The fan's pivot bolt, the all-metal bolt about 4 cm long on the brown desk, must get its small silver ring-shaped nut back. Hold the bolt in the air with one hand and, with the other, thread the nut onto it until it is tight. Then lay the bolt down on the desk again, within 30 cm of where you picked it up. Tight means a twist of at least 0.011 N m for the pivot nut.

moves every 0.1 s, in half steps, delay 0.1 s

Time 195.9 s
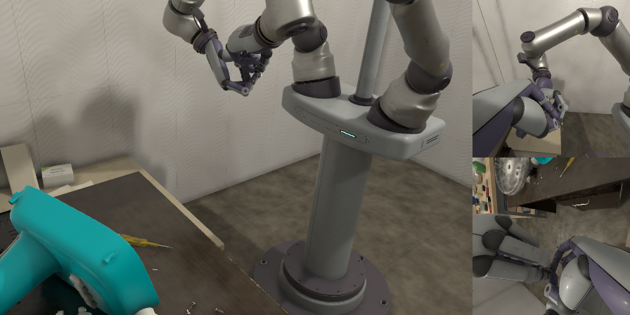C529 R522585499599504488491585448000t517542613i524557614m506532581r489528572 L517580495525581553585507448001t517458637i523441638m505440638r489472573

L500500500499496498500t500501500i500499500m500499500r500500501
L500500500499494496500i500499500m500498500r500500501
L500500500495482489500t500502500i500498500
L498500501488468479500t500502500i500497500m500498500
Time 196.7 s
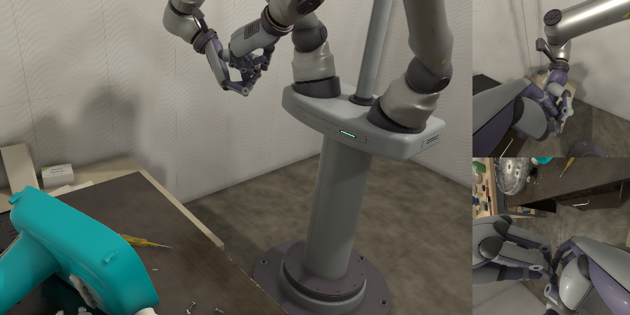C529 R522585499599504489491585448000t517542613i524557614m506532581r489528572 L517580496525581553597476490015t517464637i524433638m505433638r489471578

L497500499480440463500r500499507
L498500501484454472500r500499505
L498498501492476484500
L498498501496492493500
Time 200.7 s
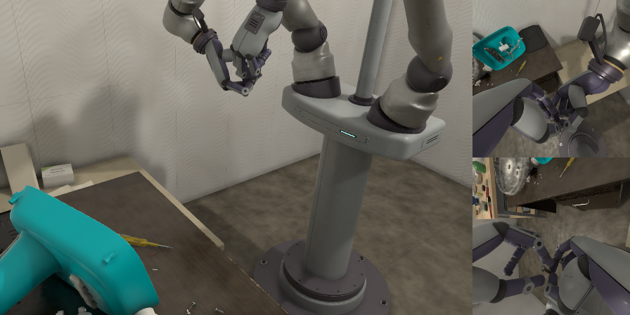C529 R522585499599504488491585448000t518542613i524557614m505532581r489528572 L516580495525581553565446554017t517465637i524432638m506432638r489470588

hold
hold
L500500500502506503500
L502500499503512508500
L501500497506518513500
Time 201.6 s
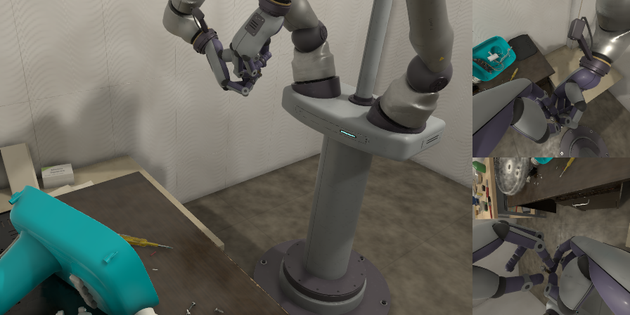C529 R522585499599504488491585448000t518542613i524557614m506532581r489528572 L516580495525581552578451539017t517465637i524432638m505432638r489470588

L501500497507522514500
L500502500505516511500
L500502500503512508500
L502500499502506503500
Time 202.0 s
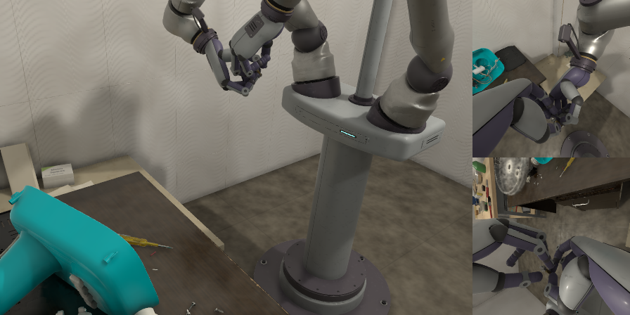C529 R522585499599504488491585448000t518542613i524557614m505532581r489528572 L516581495525581553588458523017t517465637i524432638m505432638r489470588

hold
L500500500
hold
Lt500497500i500502500m500504499
Lt500495500i500504500m500506499
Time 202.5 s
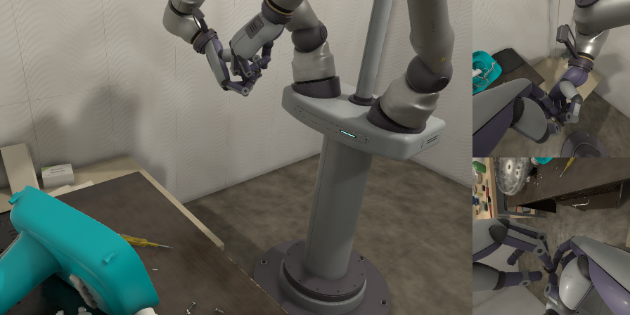C529 R522585499599504488491585448000t518542613i524557614m506532581r489528572 L516581495525581553589459521017t517465637i524432638m505432638r489470588

Li500505500
Lt500495500i500505500m500505500
Lt500496500i500505500m500504500
Lt499500500i500505500m500504500
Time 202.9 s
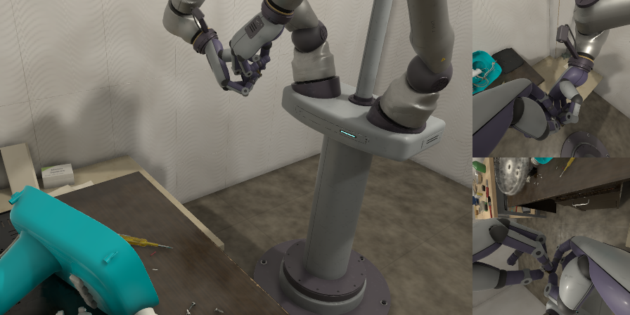C529 R522585499599504488491585448000t518542613i524557614m506532581r489528572 L516581495525581553589459521007t517461637i524437638m506438637r489470588

Li500501500m500504500
Lt500496499i500501500m500500499
Lt501491498i500502499m500500499r500501497
Lt501492498r500502495
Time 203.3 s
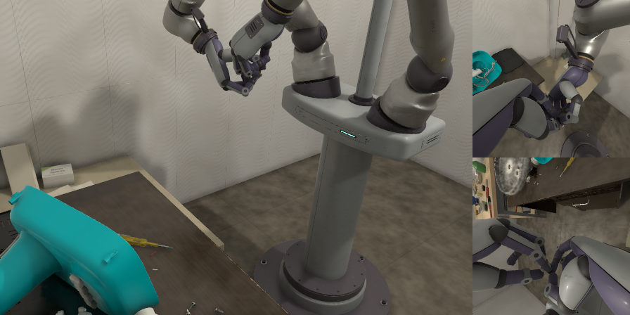C529 R522585499599504488491585448000t518542613i524557614m505532581r489528572 L516581495525581553589459521004t516461637i523439638m505442638r489470588

Lt501496499i500502499
Lt500497499r500501495
L500500500501502502500t500496499i500503499m500501500r500500496
L500500500501504502500r500500496
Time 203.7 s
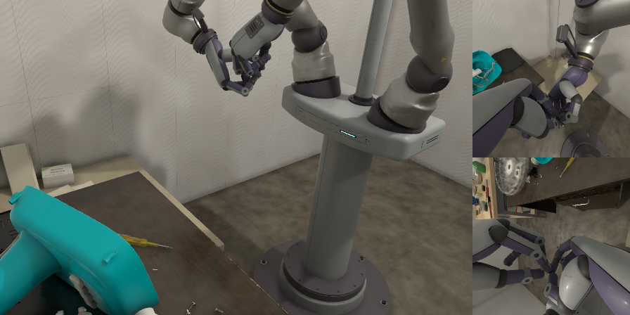C529 R522585499599504488491585448000t518542613i524557614m505532581r489528572 L516581495525581553589459521003t517459637i523439638m506441637r489472583

L500500500502506503500r500500496
L500500500505516511500r500500496
L500500500508526519500
L501498502512538525500
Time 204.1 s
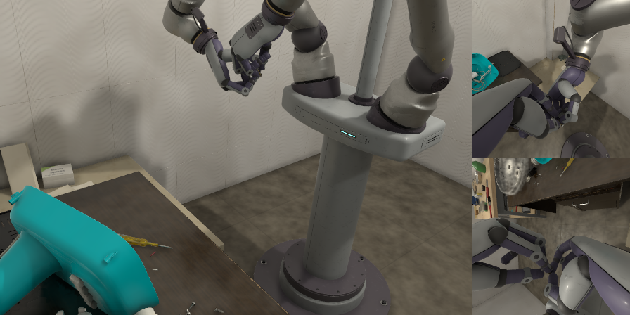C529 R522585499599504488491585448000t518542613i524557614m505532581r489528572 L516580495525581553592463514002t517459637i523439638m506441637r489471578

L501498502516548530500
L501498502517550532500t500494498i500504499m500502499r500500499
L501500502517550532500t500493498m500503499r500500498
L500500500514542527500r500500497
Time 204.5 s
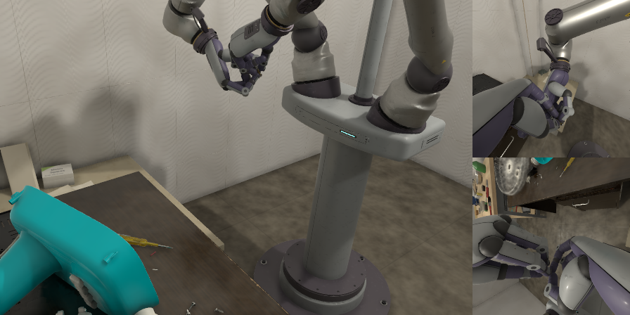C529 R522585499599504488491585448000t517542613i524557614m506532581r489528572 L517580495525581553596483480002t517458637i523439638m505441637r489471576

L500500500509530520500i500505498r500500496
L502500499505516511500t500495498m500501499
Lt500496499i500504499r500501500
Lr500500502
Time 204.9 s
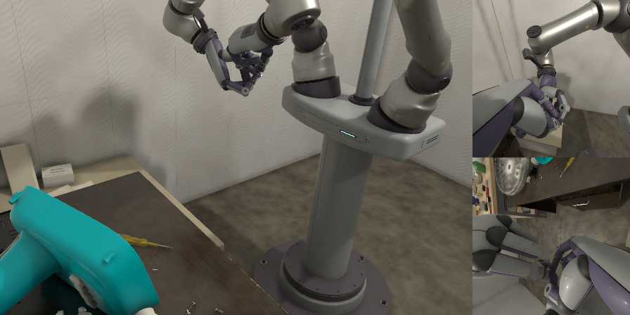C529 R522585499599504488491585448000t517542613i524557613m505532581r489528572 L517580495525581553590500457001t517458637i523439638m505442637r489471572

Lr500500503
Lm500500501
hold
hold
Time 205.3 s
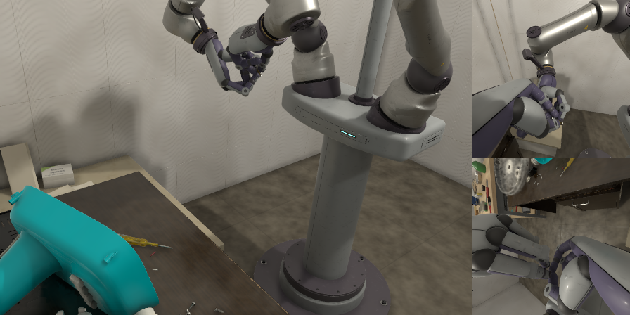C529 R522585499599504488491585448000t517542613i524557613m505532581r489528572 L517580495525581553590500457001t517458637i523439638m505442637r489472575

Lt500498499i500502499m500500499
Lt500501500i500501500
Li500499500m500499499
Lt500501500i500498500m500498500
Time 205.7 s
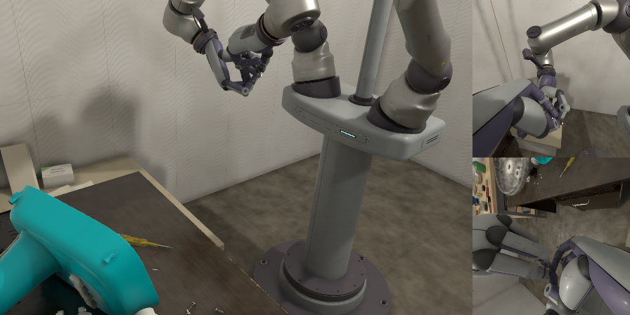C529 R522585499599504488491585448000t517542613i524557613m506532581r489528572 L517580495525581553590500457002t517459637i523438638m506441637r489472575

Lt500502500i500498500m500497500
Lt500503500i500497500m500497500
Lt500506500i501494500m500492501r500500505
Lt499504500m500494501r500499509
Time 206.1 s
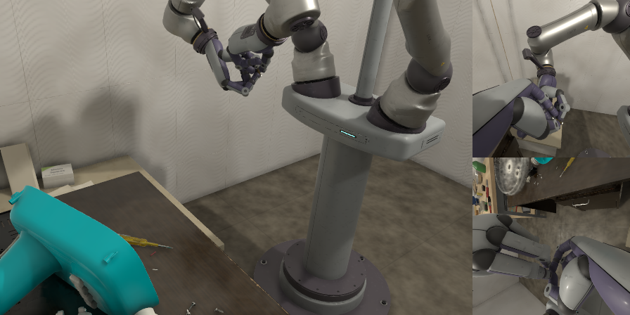C529 R522585499599504488491585448000t517542613i524557614m505532581r489528572 L517580495525581553590500457007t517461637i524436639m505438637r489472575

Li500497500r500498509
Li500500499r500498508
Lm500499500
hold
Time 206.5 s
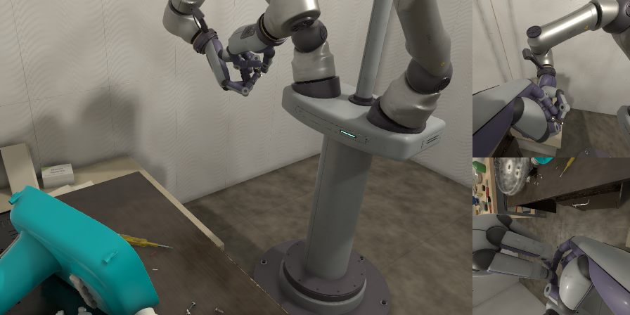C529 R522585499599504488491585448000t517542613i524557614m505532581r489528572 L517580495525581553590500457016t517465637i524431638m505433638r489470585

Lr500500502
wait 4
L500500500499498498500
hold
L501498502498494494500
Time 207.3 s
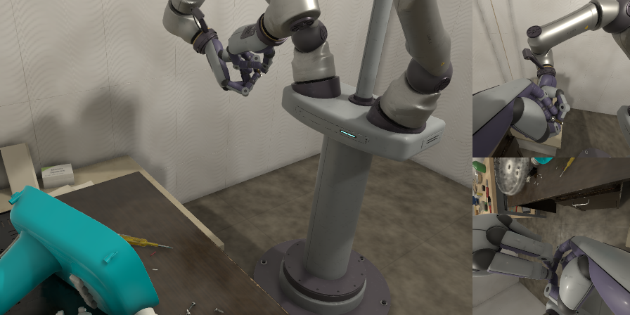C529 R522585499599504488491585448000t517542613i524557614m506532581r489528572 L517580495525581553591499458017t516465637i524432638m505432638r489470588

L500500500493478486500
L498500501488460475500
L498500501480438460500
L498500501475422449500
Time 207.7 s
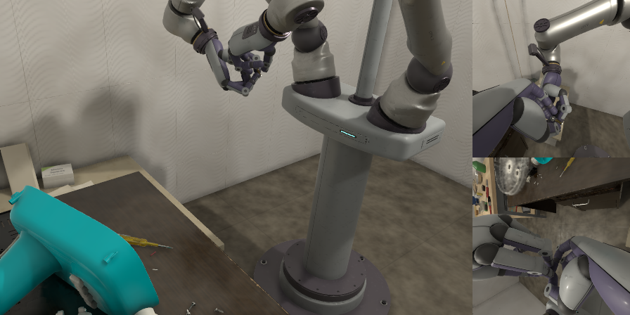C529 R522585499599504488491585448000t517542613i524557614m505532581r489528572 L517580495526581553596487473017t516465637i524432638m505432638r489470588

L498500501472412444500
L497502499470414445500
L497500499474428455500
L497500499481444465500
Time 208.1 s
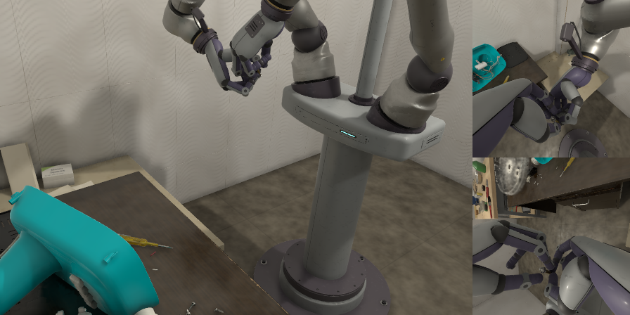C529 R522585499599504489491585448000t517542613i524557614m505532581r489528572 L516580495525581553580452536017t516465637i524432638m506432638r489470588

L500500500488468479500
L500500500494488492500
hold
hold
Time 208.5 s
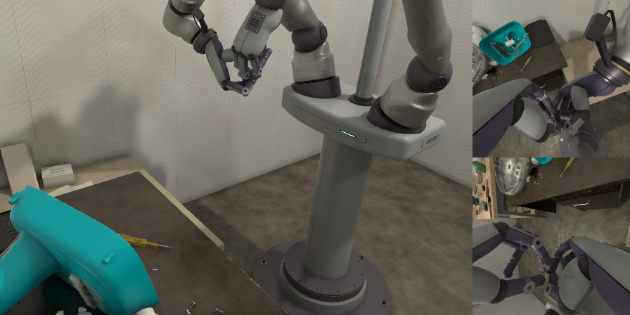C529 R522585499599504489491585448000t517542613i524557614m505532581r489528572 L516580495524582552558445560017t516465637i524432638m506432638r489470588

Lt500497500i500502500m500503500
Lt500494500i500504500m500505500
Lm500505500
Lt500495500i500504500m500505500
Lt500499500i500504500m500505500
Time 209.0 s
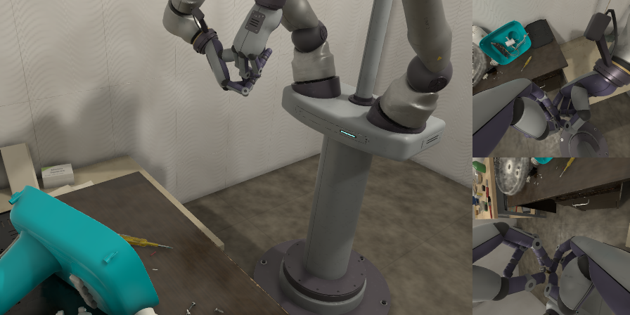C529 R522585499599504488491585448000t517542613i524557614m505532581r489528572 L516580495525582552558445559009t516461637i524435638m505436638r489470588

Li500504500m500505500
Li500504500m500505500
hold
Lt501494498i500501499m500501499r500500499
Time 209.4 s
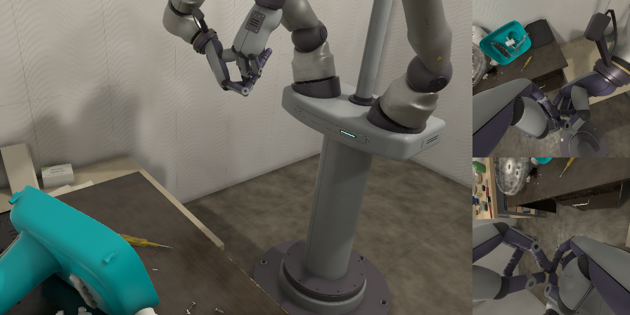C529 R522585499599504488491585448000t517542613i524557614m506532581r489528572 L516580495525582552558445559004t516461637i523439638m505442638r489470588

Lt501490497i500501499r500501495
hold
Li500504499m500502499r500501495
Ri500498500m500500499r500500499 L500500500501502502500m500503499r500501495
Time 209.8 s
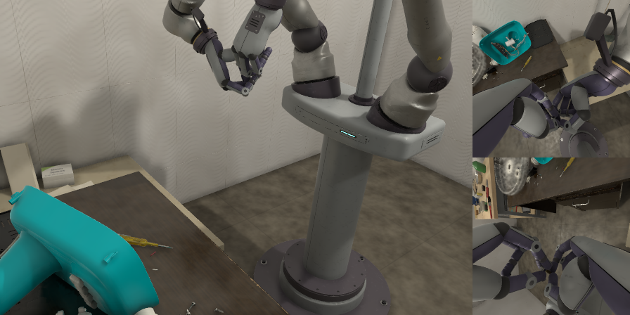C529 R522585499599504488491585448000t517542613i524557614m505532581r489528572 L516580495525582552558444559001t517457636i523438638m506442638r489470584

L500500500501504502500i500505498m500504498r500501495
L500500500502506503500r500501495
L500500500504514509500t500494498r500501495
Rm500500499 L500500500508524516500m500502499r500501495
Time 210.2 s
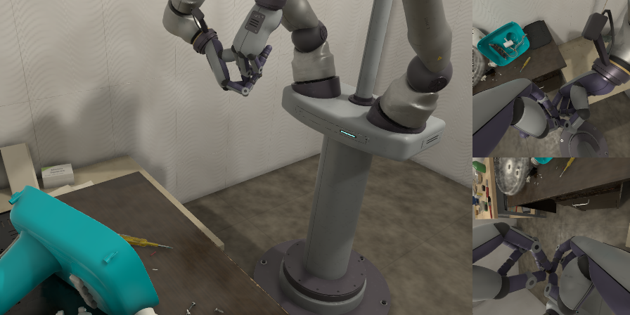C529 R522585499599504488491585448000t518542613i524557614m506532580r489528571 L516580495525582552561445557000t517457636i523439638m506443637r489472579

Rt500504497m500500498 L500500500511534524500
Ri500497499 L500500500514542527500r500500496
L502500499515546529500
Rt500504496 L502500499515546529500
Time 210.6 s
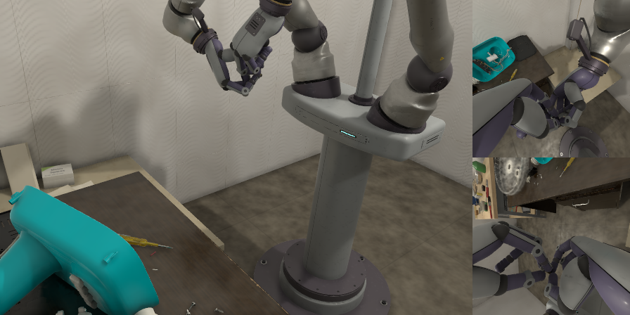C529 R522585499599504488491585448000t517542613i524557614m506532579r489528571 L516580496525581553580452536000t517457636i523439637m506443637r489472573

L502498499514546531500
L500500500514546531500
Rt500503497i500499500 L500500500511536524500
Rm500500501 L500500500508526516500
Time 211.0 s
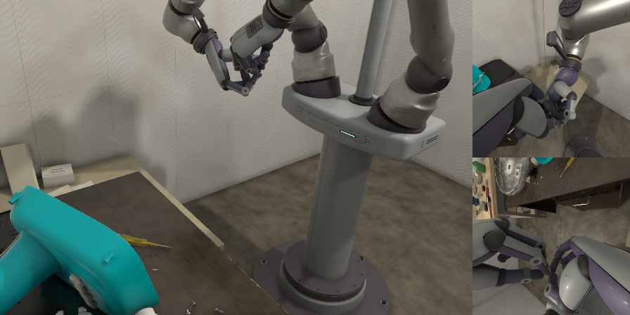C529 R522585499599504488491585448000t517542613i524557614m505532579r489528571 L517580495525581553596471501000t517457636i523439637m505443637r489472572

L500500500506514508500
hold
hold
L500500500500500500500
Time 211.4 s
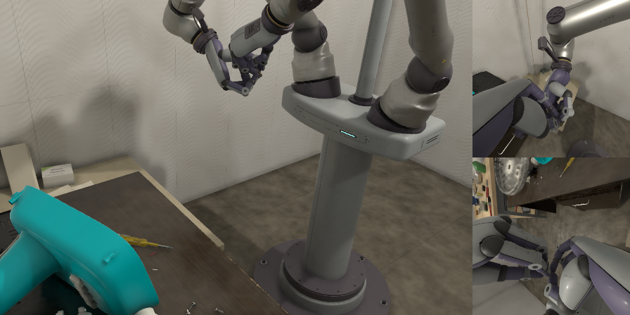C529 R522585499599504488491585448000t517542613i524557614m506532579r489528571 L517580495525581553597478488000t517457636i523439637m506443637r489472572

Lt498494499i500505499
hold
hold
hold
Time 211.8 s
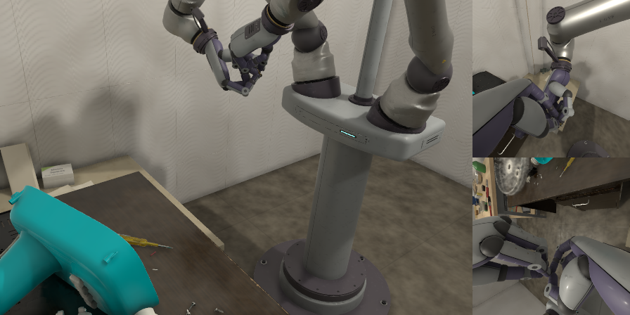C529 R522585499599504488491585448000t517542613i524557614m506532579r489528571 L517580495525581553597478488000t516458637i523439638m506443637r489472572

Lt500495498i500503499m500501500
Lt500498500i500501500
Lt500501500i500499500m500499500
Lt500501500i500499500
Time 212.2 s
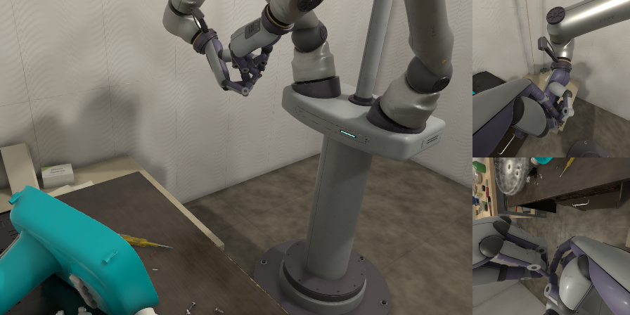C529 R522585499599504488491585448000t517542613i524557614m506532579r489528571 L517580495525581553597478488001t516458637i523439638m506443637r489472572

Lt500502500i500498500m500498500
Rm500500501r500500501 Lt500502500i500498500m500497500
Lt500506500i501494500m500492500r500500503
Lm500489500r500499509
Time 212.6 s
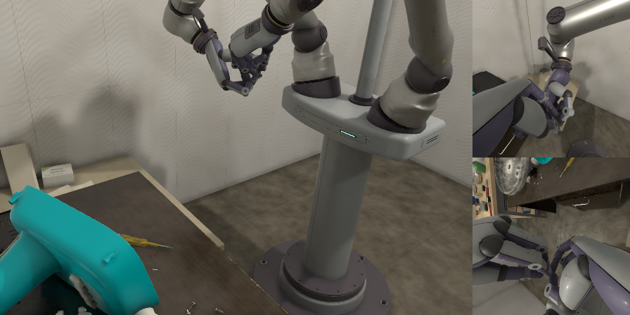C529 R522585499599504488491585448000t517542613i524557614m506532580r489528571 L517580495525581553597478488005t516460637i524436638m505441637r489472572

Lm500492500r500499510
Li500499500m500497501r500498510
Ri500498499m500500502 Lr500498508
Lm500501500r500498506
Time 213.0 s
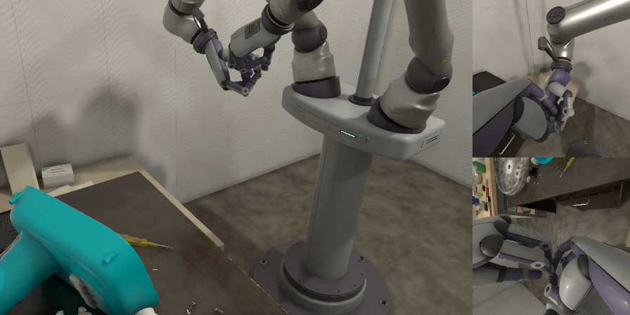C529 R522585499599504488491585448000t517542613i524557614m506532580r489528572 L517580495525581553597478488018t516465637i524431638m506431638r489471582

hold
hold
Lr500500501
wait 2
L499494496
L497490492
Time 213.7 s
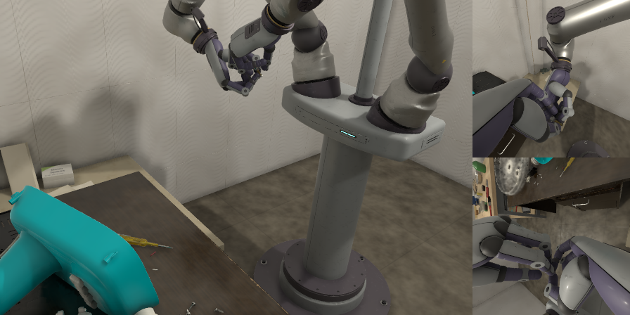C529 R522585499599504488491585448000t517542613i524557614m505532582r489528572 L517580495525581553597478488017t516466637i524431638m505432638r489469588

L495484489
L493478486
L492472481
L491470480
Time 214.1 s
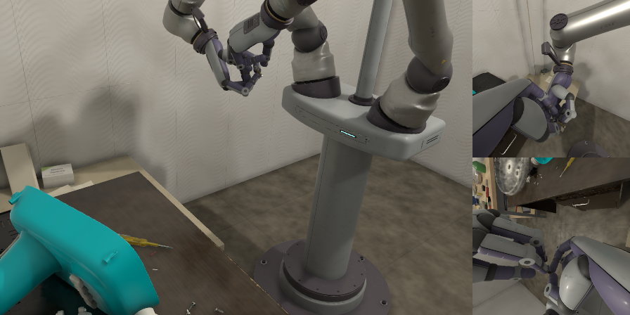C529 R522585499599504488491585448000t517542613i524557614m506532582r489528572 L515577493525581553597478488017t516466637i524431638m505432638r489469588

L493464476
L499460474
R492504496499498506500 L523464470
R480510489496494512500 L549470469
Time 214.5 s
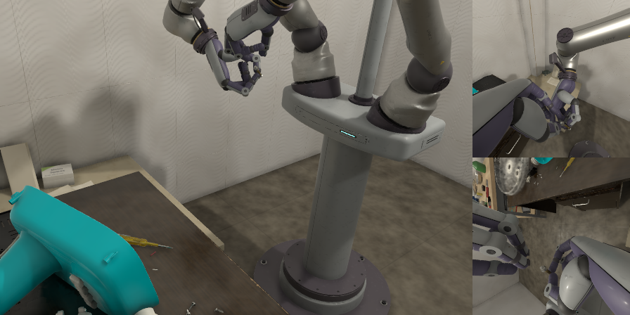C529 R522585499599504488491585448000t517542613i524557614m506532582r489528572 L514569488525581553597478488017t516466637i524431638m505432638r489469588

R468518481495490521500 L562474467
R457524476495488528500 L565478471
R452526472493486532500 L562480470
R451528470492486534500i500497499m500500499 L557480473
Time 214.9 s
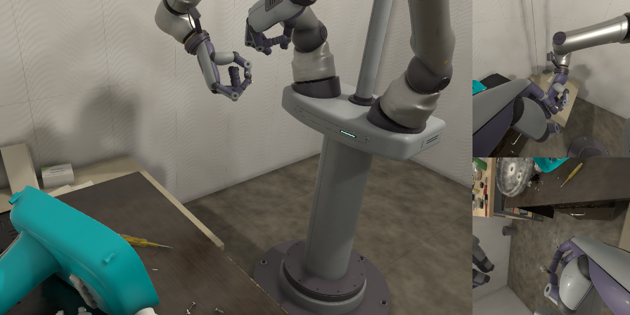C529 R516590496598518495482581445000t517542613i524557614m506532582r489528572 L526563481525581553597478488017t516466637i524431638m505432638r489469588

R449530472492486534500t501504496i500496498m500500498r500500499 L546484479
R452528472492484534500t501505496m500500497 L536486485
R452528472494486533500i500495497 L524492489
R452528472494486533500t500506495 L516494492
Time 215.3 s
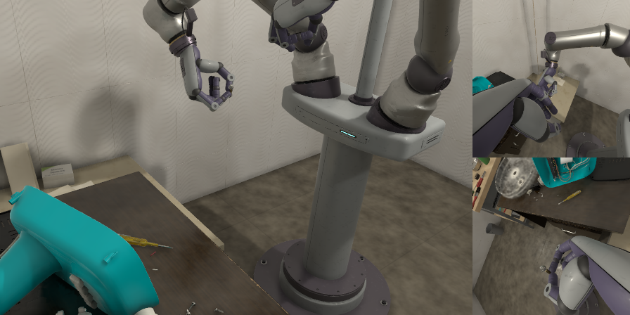C529 R504597490591542504469572437000t518542613i524557614m506532580r489528571 L536560477525581553597478488017t516466637i524431638m505432638r489469588

R451530470492486534500t500507495 L507498496
R454530471492486534500m500500499
R452528472492486534500
R453528474492486534500
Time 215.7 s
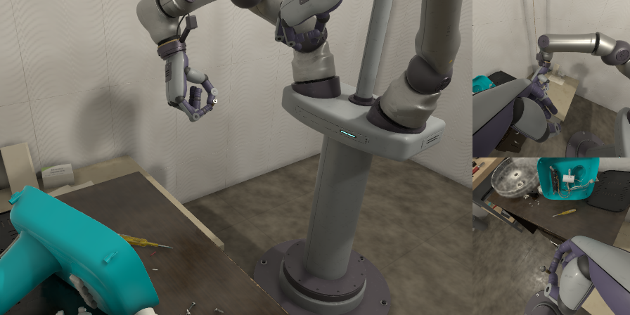C529 R493604484576564510460559430000t517542613i524557614m505532579r489528571 L539559475525581553597478488017t516466637i524431638m506432638r489469588

R452530472492484534500
R452530472492484534500
R454532471492486534500
R455530473494486533500
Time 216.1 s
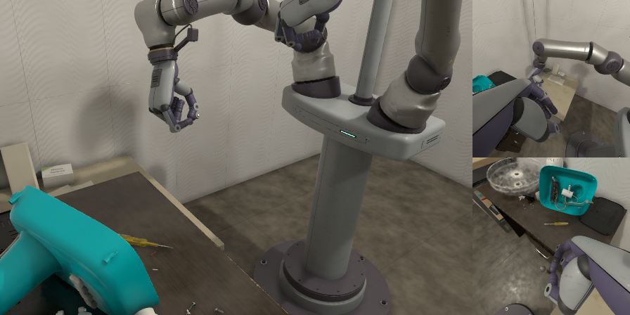C529 R482611478556582513455544422000t517542613i524557614m506532579r489528571 L538559475525581553597478488017t516466637i524431638m505432638r489469588

R453532474494486533500
R453532474492486534500
R453530474492486534500
R455532473492486534500
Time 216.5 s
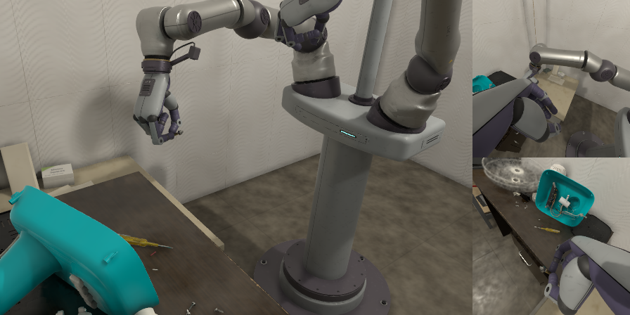C529 R471618473533594513455528415000t517542613i524557614m505532579r489528571 L538559475525581553597478488017t516466637i524431638m506432638r489469588

R453532474492486534500
R452532472492484534500
R452534472492484534500
R453534474492486534500
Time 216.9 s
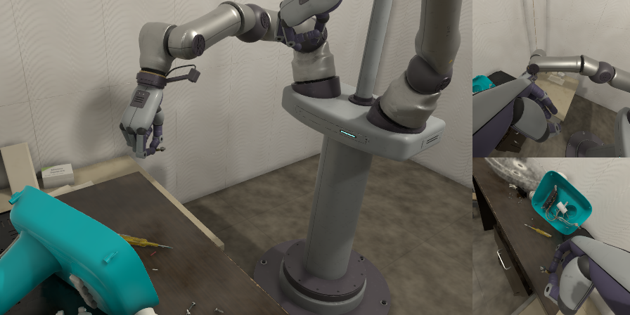C529 R460625467507599510460512409000t517542613i524557614m505532579r489528571 L538559475525581553597478488017t516466637i524431638m506432638r489469588

R452540475492486534500
R456546474491486533500
R469554483494490523500
R484558491496494512500
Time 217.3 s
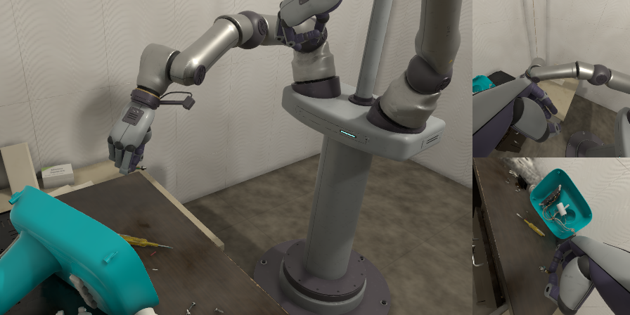C529 R449633461481598504469498405000t517542613i524557614m505532579r489528571 L538559475525581553597478488017t516466637i524431638m505432638r489469588

R492550496
R498530497t501505496i500497500r500500499
R499516498t501503497i500499500
R498504501m500500501r500500501
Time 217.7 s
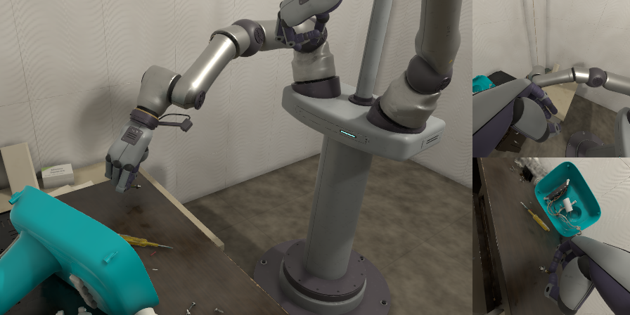C529 R447643460476597502471495404000t517542613i524557614m505532579r489528571 L538559475525581553597478488017t516466637i524431638m505432638r489469588

Rt500503497m500500502
hold
R500500500i500498499
R500504500
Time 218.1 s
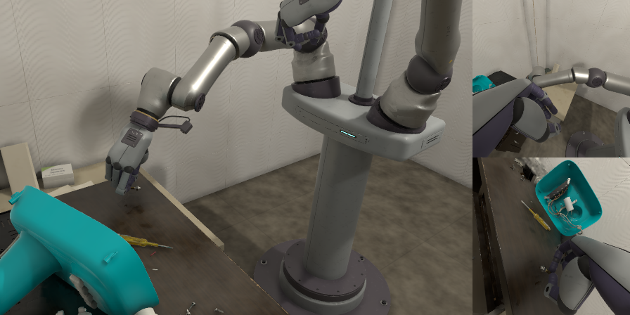C529 R447644460476597502471495404000t517542613i524557614m506532580r489528571 L538559475525581553597478488017t516466637i524431638m506432638r489469588

R500508500m500500499r500500499
R500512500
R500510500t500504496i500497499
R500510500m500500499
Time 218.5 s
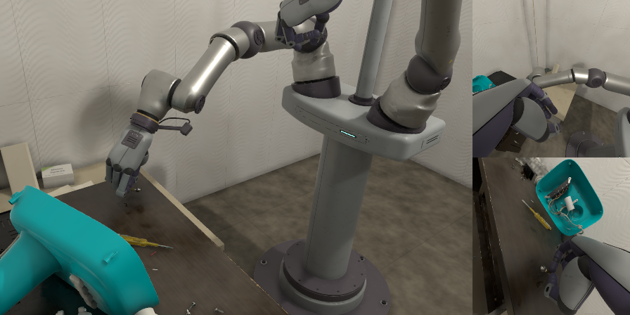C529 R447645460476597502471495404000t517542613i524557614m505532580r489528571 L538559475525581553597478488017t516466637i524431638m506432638r489469588

R500510500
R500510500
R500508500
R500508500
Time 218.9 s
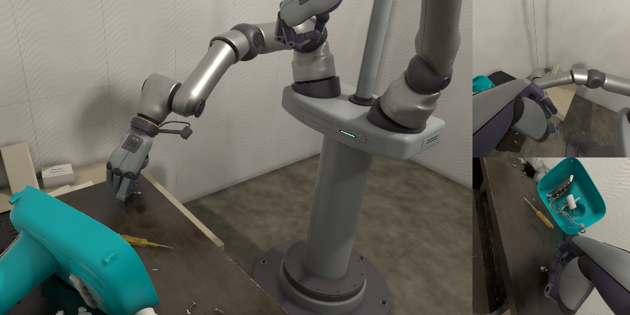C529 R447648460476597502471495404000t517542613i524557614m505532579r489528571 L538559475525581553597478488017t516466637i524431638m505432638r489469588

R500508500
R500508500t501505496
R500510500
R500500500i500496499
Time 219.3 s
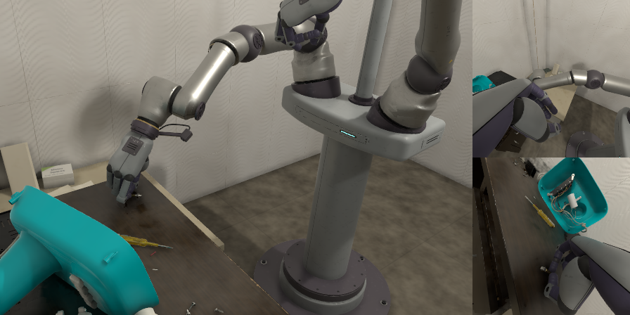C529 R447649460476597502471494404000t517542613i524557614m506532579r489528571 L539559475525581553597478488017t516466637i524431638m505432638r489469588

hold
hold
hold
hold
